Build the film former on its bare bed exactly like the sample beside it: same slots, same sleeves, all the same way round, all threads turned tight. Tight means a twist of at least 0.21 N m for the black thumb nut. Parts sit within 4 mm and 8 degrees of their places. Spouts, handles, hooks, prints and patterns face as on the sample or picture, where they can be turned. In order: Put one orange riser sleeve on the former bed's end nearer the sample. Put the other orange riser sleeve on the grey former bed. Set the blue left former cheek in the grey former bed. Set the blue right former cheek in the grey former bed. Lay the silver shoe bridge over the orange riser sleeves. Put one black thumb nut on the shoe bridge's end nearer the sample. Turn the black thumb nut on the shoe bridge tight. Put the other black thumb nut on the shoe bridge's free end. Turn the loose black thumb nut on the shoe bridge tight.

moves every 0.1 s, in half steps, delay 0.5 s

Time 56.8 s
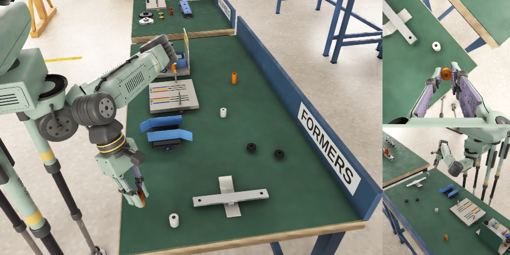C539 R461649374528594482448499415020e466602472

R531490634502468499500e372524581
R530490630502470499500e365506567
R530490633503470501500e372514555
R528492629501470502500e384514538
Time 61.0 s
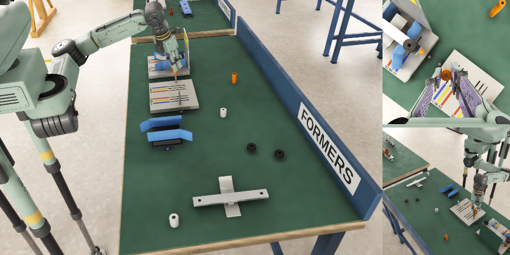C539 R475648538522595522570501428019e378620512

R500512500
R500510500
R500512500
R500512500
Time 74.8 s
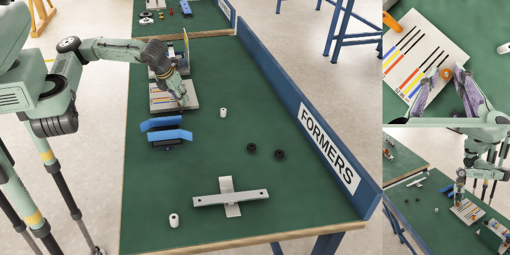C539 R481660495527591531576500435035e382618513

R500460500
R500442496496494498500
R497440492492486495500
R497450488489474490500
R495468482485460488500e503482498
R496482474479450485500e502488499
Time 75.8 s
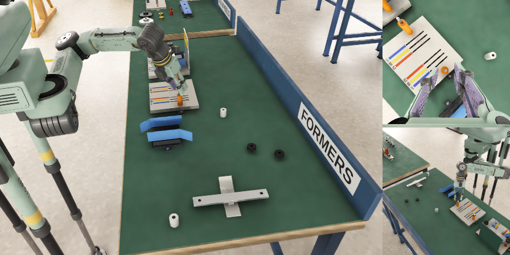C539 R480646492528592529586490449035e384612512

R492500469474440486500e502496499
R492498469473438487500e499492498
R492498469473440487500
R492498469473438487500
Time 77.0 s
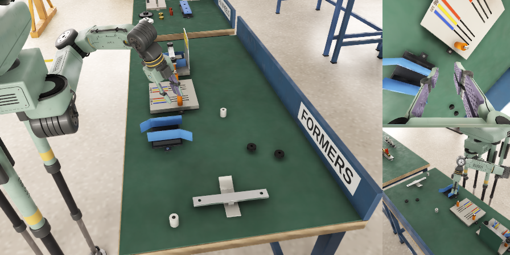C539 R476644474529595514559471575035e384610512

R497510476477448498500
R500516481482458497500
R501518487487472499500
R503516493492484498500e497500499
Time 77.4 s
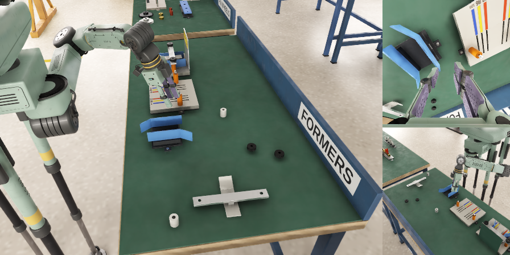C539 R474644467530595508520485597035e383608511

R504512495
R502508499
R500504500500500500500
hold
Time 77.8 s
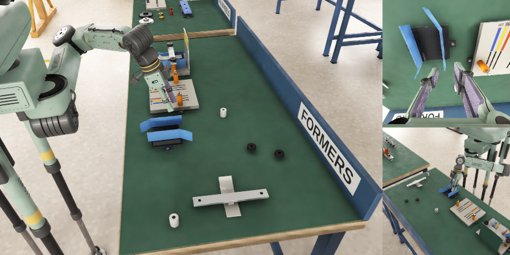C539 R474647463529596505490498599035e383607511

hold
R500498493500500500481
R500498481
R499500458
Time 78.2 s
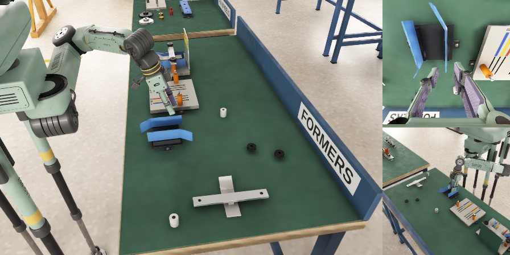C539 R474648463530595504487500599035e383607511

R499502434
R499506425e554466492
R501514431499500503500e554468492
R504526450e546482494
R508536469e537498498
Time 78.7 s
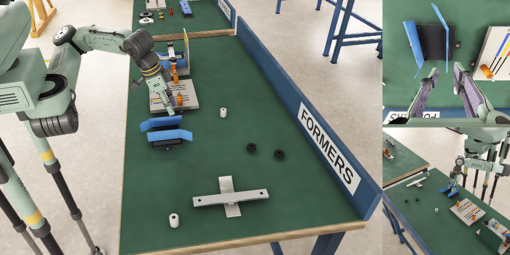C539 R474648461530595504487500599032e384607511

R513540487e523508502
R512540497
R510536501
R508528502
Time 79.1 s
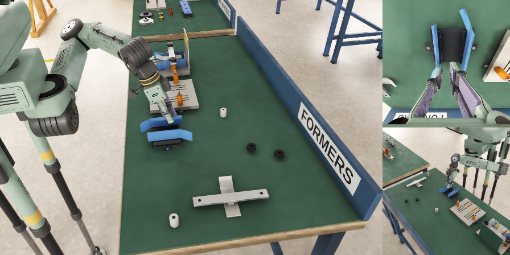C539 R474650446529596504487500599016e397600509

R506516501
hold
R500502500
hold
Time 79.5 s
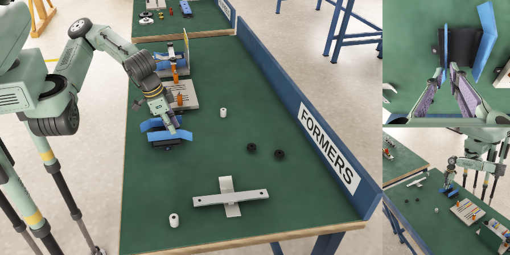C539 R477658444528596504487500599016e401602510

hold
hold
R500500500500500500484
hold
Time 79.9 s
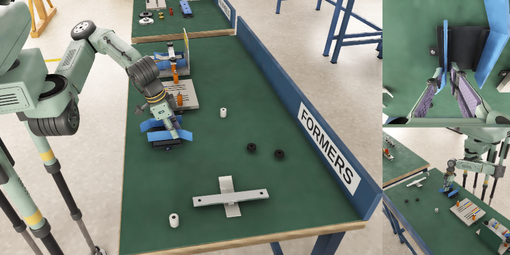C539 R478661444528596504487500599016e401603510

hold
hold
hold
hold
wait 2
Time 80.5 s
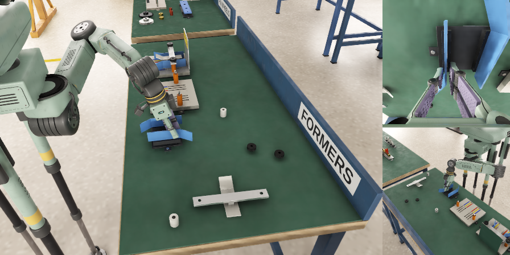C539 R478662444528596504487500599009e401603510

R500496500
R500490500
R500472500
R500450500
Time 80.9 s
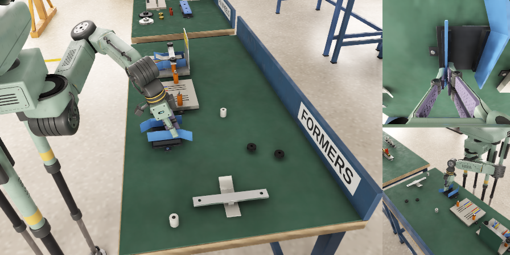C539 R478662444528596504487500599003e401603510

R501428502e492470491
R500418504e491466489
R502418515e486474492
R507430533e482488497
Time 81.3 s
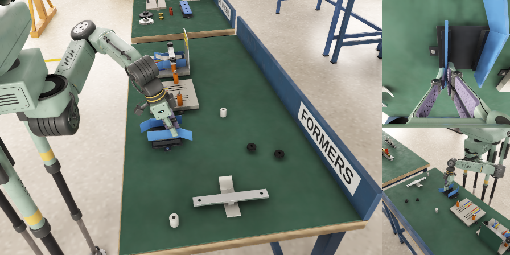C539 R478659444529596504487500599003e401602510

R513452561e472506504
R519472585e461522510
R523488606e458534512
R524498620e463540512
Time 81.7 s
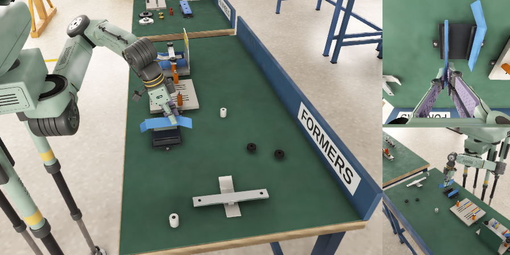C539 R478644445529596504487500599003e399597508

R525502626e466536510
R526502630e474530507
R525502629e483526506
R524504620e492522505
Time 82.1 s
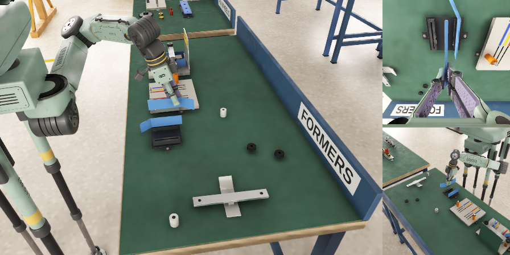C539 R481637461528596503487501599003e392601510

R523508606e498518504
R517516586e499516503
R513524561
R508534535
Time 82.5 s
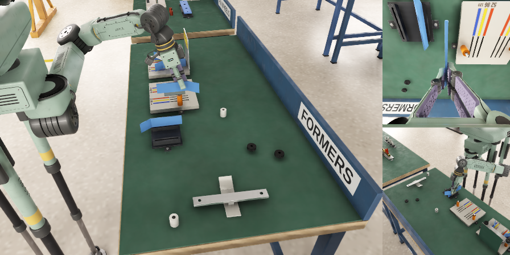C539 R485637484528596503487501599003e388606511

R505540516
R503544505
R500544500
R499544498e489520502
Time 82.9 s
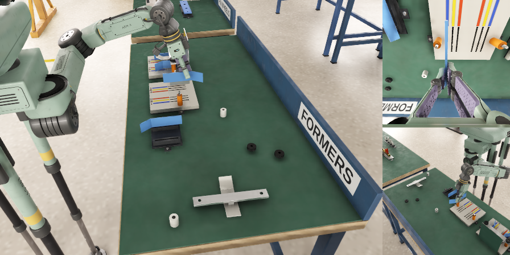C539 R489639504528596503487501599003e387611512

R499540498e491514501
R500530500
R500520500
R499510498
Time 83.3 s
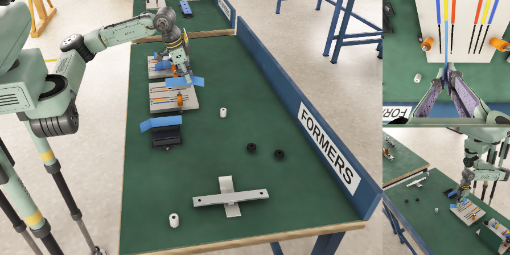C539 R490649508528596504487500599003e386617513

R499504498
hold
hold
hold
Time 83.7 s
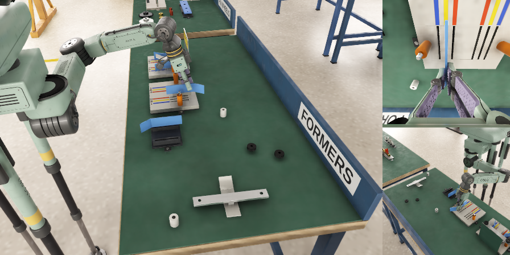C539 R490655507529596504487500599003e385619513

R500500500
R497504499
R494506499
R496508500
R498510501
R500512500
R499516498
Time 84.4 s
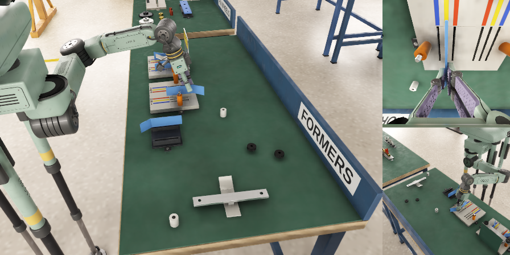C539 R490657507528596504487500599003e385620513

R500500500
hold
hold
hold
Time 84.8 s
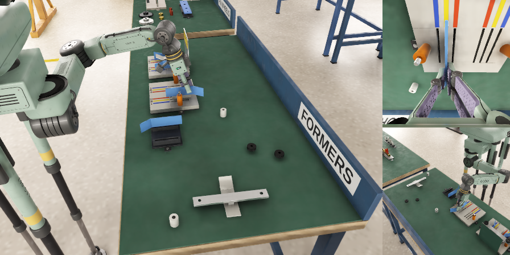C539 R489658507529596504487500599003e384621513

hold
hold
hold
R499500498
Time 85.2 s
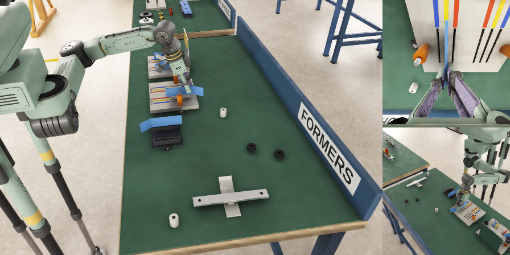C539 R489658507529596504487500599003e384621513

hold
R499502498
R502502499
R503502501
R502502503
R499502503
R497502502
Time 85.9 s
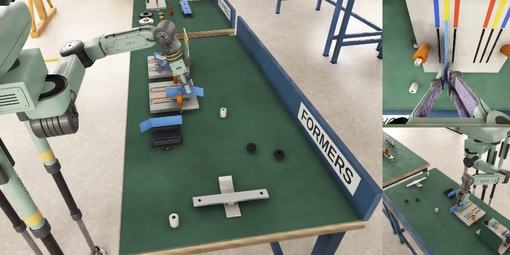C539 R489658507529596504487500599003e384621513

R497502499
hold
R502502499
hold
hold
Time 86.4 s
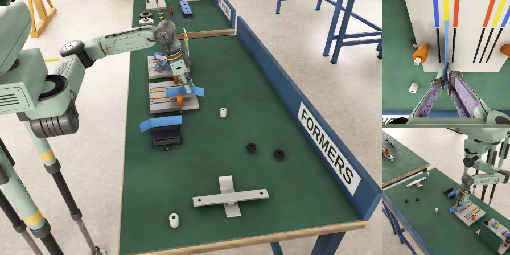C539 R489658507529596504487500599003e384622513

hold
R501502497
R500502496
R501502497
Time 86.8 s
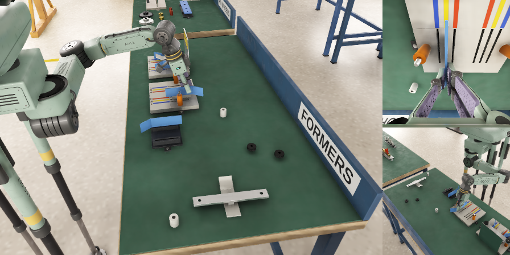C539 R489658507529596504487500599003e384622513

R503500501
R502502503
R500502504
R497502502
R496500500
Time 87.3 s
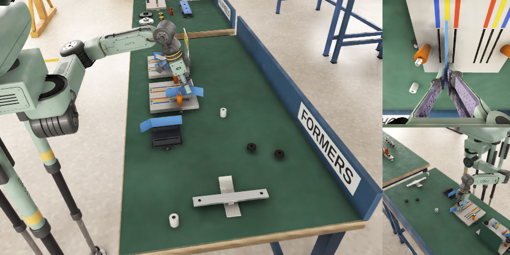C539 R489658507529596504487500599003e384622513

R499500498
R502502499
hold
hold
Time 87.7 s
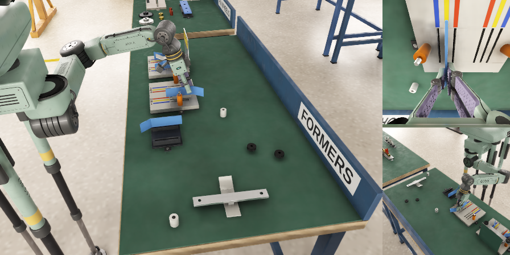C539 R489658507529596504487500599003e384622513

R500494500
R502486499
R502462499
R500438500
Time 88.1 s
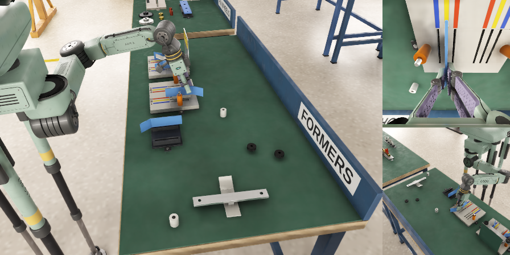C539 R489658507528596504487500599003e384622513

R500424500e510460496
R500428500e508456495
R500448500
R500472500
hold
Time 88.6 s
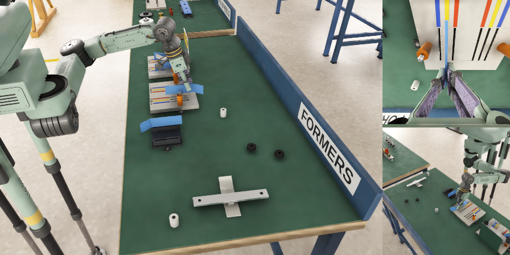C539 R489651507528596504487500599003e385619513

hold
hold
B500502500
B501510500
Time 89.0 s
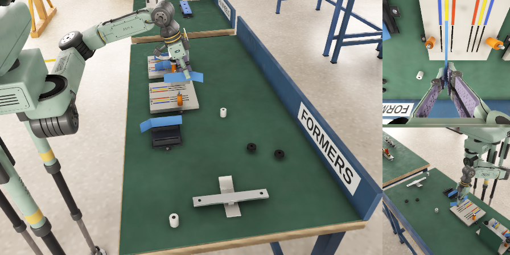C539 R489641507528596504487500599003e387613512

B502520500
B503528500
B504532500
B504533500
B503529500
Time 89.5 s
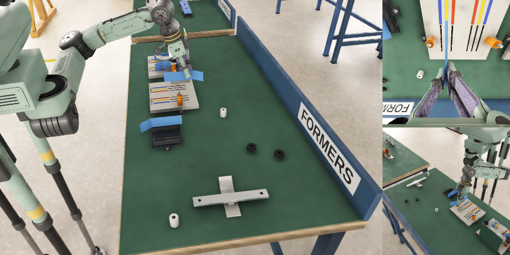C539 R489640507528596504487500599003e387612513

B502521500
hold
hold
hold
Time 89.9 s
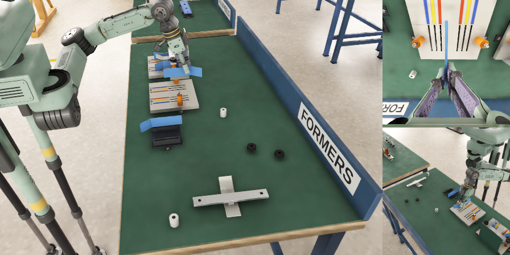C539 R488640517528596504487500599003e386612522

hold
hold
hold
hold
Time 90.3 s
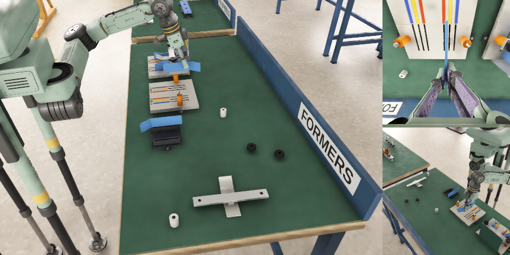C539 R487640526529596503487500599003e385612531

R500492500
R500484500
R500464500500502500500
R497448499500506500500
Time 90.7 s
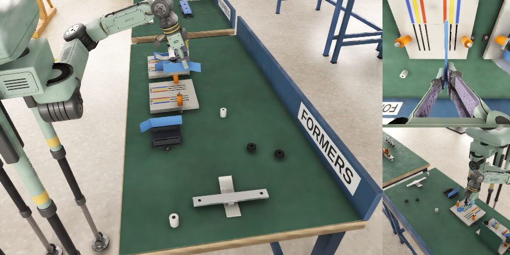C539 R487640526528596504487500599003e385612531

R497444499500518500500
R494458499500532500500e508486497
R493480500500546500500
R488498500500558500500
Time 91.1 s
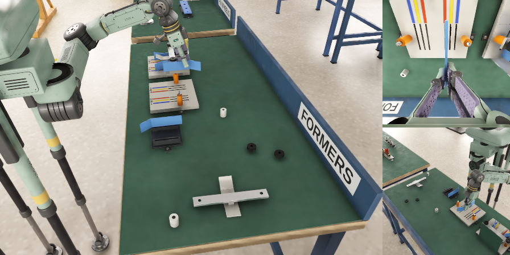C539 R487637526528596504487500599003e385611531

R488510500500566500500
R488514500500566500500e504512502
R487514499500566500500e497498499
R486512500500568500500e498482497
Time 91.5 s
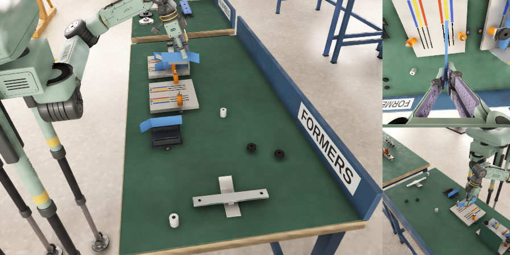C539 R486628525529596498508500600003e387609530

R486514500500570500500e501484497
R487514501501568502500e504474495
R487514499500568500500e506470494
R487512499500568500500e510470494
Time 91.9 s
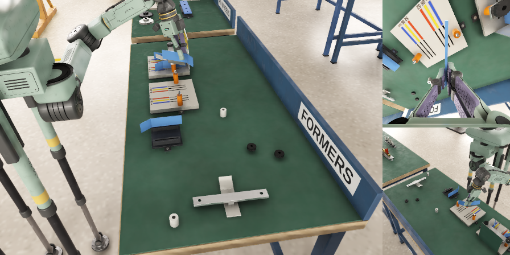C539 R484631525525596485551500586003e388613531

R487512501502568499500e512470492
R487512501502570499500e518480495
R487512501500568500500e520480494
R487514501500570500500e523482495
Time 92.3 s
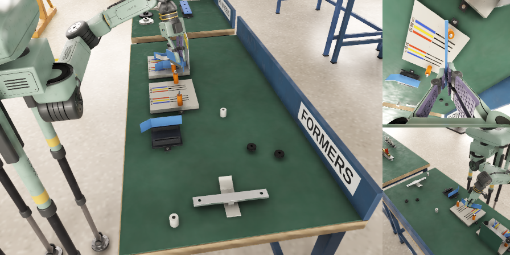C539 R481634525515596475586500552003e388608530

R487514501500568500500e519478493
R487512501502568499500e518486495
R487512501502568499500e517484494
R487514501500568500500e517484494
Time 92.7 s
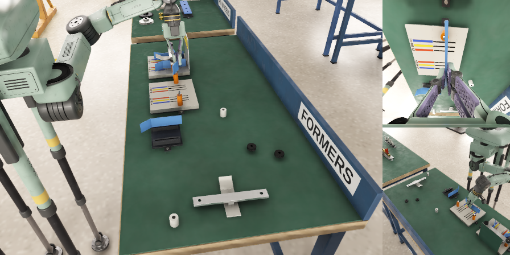C539 R478637526502596471600500506003e391604529

R487514501501568502500e517492496
R487512501500568500500e513498499
R487514501500568500500e507488496
R488512503500566500500e504486495
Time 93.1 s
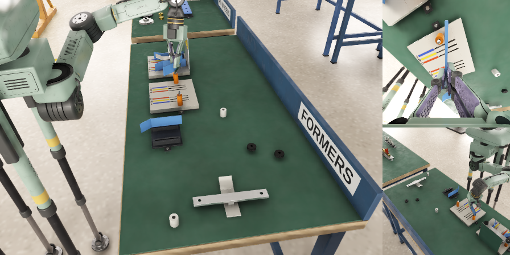C539 R476639526490596473593500464003e394601528

R488514503500566500500e502498499
R488518503500562500500e499508503
R491522501500548500500e498512504
R494528502500534500500e496516505
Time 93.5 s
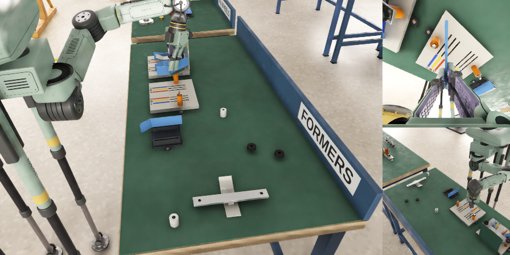C539 R473643526477596482561500421003e398599527

R497536502500520500500e497520507
R498538501500510500500e497518507
R500532500e496516505
R499526498e498514504
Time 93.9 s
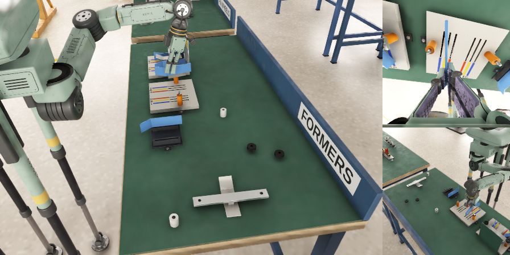C539 R470647527472596493524500403003e398599528

R500516500e497508502
R500508500
hold
R500500500500502500500
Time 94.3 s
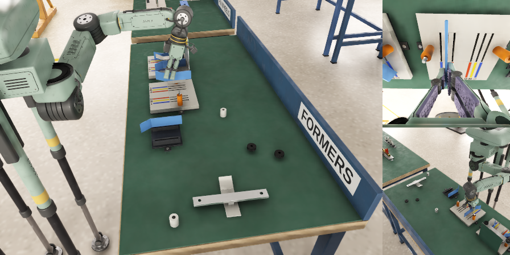C539 R470653527471596496514500401003e398602529

R500498500
hold
hold
hold
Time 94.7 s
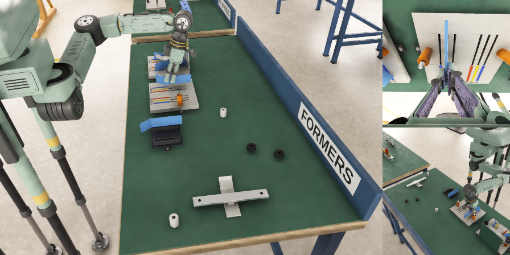C539 R470657527471596496514500401003e397604529

hold
R502502499
R501506497
R501508497
R500508500
R500510500
R500510500
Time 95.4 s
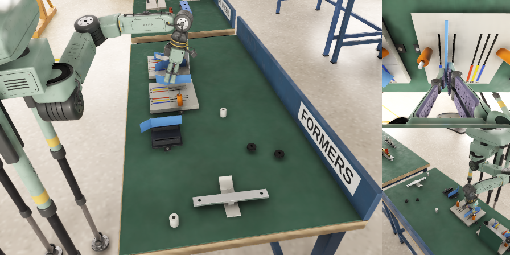C539 R470657527471596496513500401003e397604529

R500512500
R500510500
R500510500
R500506500
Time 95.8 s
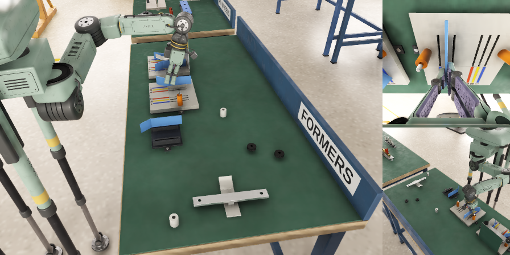C539 R470659526471596496513500401003e397606529

R500504500
hold
hold
R500500500500500500522
